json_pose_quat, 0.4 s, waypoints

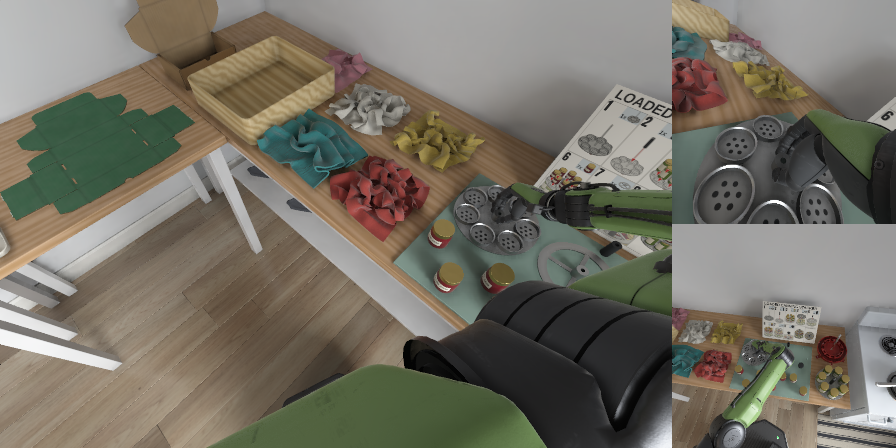R 343 -600 29, 13 19 -97, 87 -50 2, 17, tips 16 30 124, 24 62 125, 5 62 125, -10 41 58. Base. Head -25 57. Camera 113 -30 679, 49 -23 -84, -42 -91 0
{"arm": {"position": [0.343, -0.600, 0.029], "rotation": [0.048, -0.860, -0.498, -0.104], "gripper": 0.017, "thumb": [0.016, 0.030, 0.124], "index": [0.024, 0.062, 0.125], "middle": [0.005, 0.062, 0.125], "ring": [-0.010, 0.041, 0.058]}, "base": [0.000, 0.000, 0.000], "head": [-0.437, 0.996]}

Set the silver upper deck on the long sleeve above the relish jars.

{"arm": {"position": [0.343, -0.600, 0.034], "rotation": [0.052, -0.836, -0.537, -0.101], "gripper": 0.002, "thumb": [0.018, 0.052, 0.116], "index": [0.022, 0.051, 0.121], "middle": [0.006, 0.051, 0.120], "ring": [-0.010, 0.042, 0.056]}}
